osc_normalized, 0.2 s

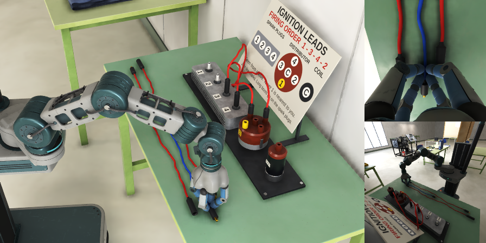R 636 -260 20, 0 0 -100, 88 -47 0, 12, tips 0 -16 159, 15 0 160, 0 15 159, -17 0 159. Base. Camera 476 -1246 1204, 6 75 -65, 100 -8 0

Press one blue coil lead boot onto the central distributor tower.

[0.000, 0.000, 0.000, 0.000, 0.000, 0.000, 1.00, 0.000, 0.036, -0.017, -0.026, 0.000, -0.026, 0.000, -0.028, -0.026, 0.025, 0.000, -0.023, 0.000, 0.000, 0.000]
